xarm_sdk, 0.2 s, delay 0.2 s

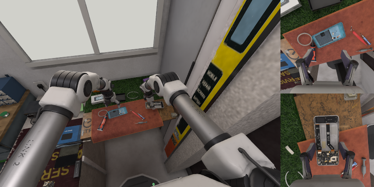R 658 -255 50, -6 -31 -95, -98 18 0, 71. L 658 65 127, 3 -4 -100, -34 -94 3, 82. Camera 135 -20 807, 65 -15 -74, -23 -97 0
right.set_servo_cartesian([657.8, -254.9, 50.3, -179.9, -18.7, -100.5])
right.set_gripper_position(626)
left.set_servo_cartesian([658.2, 64.8, 126.9, 178.4, -2.5, -19.9])
left.set_gripper_position(722)

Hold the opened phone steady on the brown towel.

right.set_servo_cartesian([688.5, -204.8, 57.1, -179.9, -19.4, -63.3])
right.set_gripper_position(539)
left.set_servo_cartesian([650.3, 82.9, 125.6, 177.6, -5.6, -44.3])
left.set_gripper_position(617)
